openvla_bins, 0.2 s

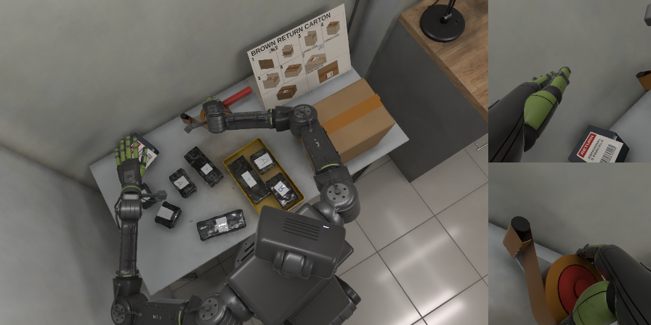R -128 -175 1498, 5 28 96, -29 -92 28, 96, tips 15 -2 125, 21 112 120, 4 114 121, -13 111 119, -28 108 100. L -365 8 1324, -4 -18 98, 22 96 19, 30, tips 56 -104 74, 26 -144 97, 4 -153 102, -18 -145 97, -40 -123 85. Base. Camera 1482, -6 -28 -96

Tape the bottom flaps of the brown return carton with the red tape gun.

128 128 127 128 128 128 228 128 128 128 128 128 128 128 128 128 128 128 128 128 128 128 128 128 128 128 128 128 79 128 128 128 128 128 128 128 128 128 128 128 128 128 128 128 128 128 128
